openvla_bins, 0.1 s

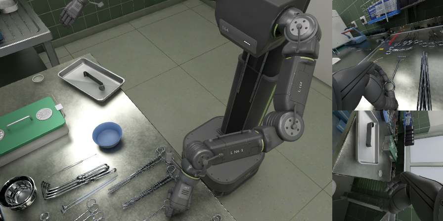R -444 -396 1224, -64 43 64, -16 74 -65, 24, tips 13 21 104, 17 58 105, 3 57 105, -11 58 102, -23 60 92. L 4 297 834, -38 57 73, 13 -75 65, 15, tips 15 -17 90, 15 -52 92, 5 -37 60, -8 -34 53, -18 -33 48. Camera 823, 0 -65 -76

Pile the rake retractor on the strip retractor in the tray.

128 128 128 128 128 128 77 128 128 128 128 128 128 128 128 128 128 128 128 128 128 128 128 126 126 128 128 128 0 128 127 128 128 129 127 128 128 128 128 128 128 128 128 128
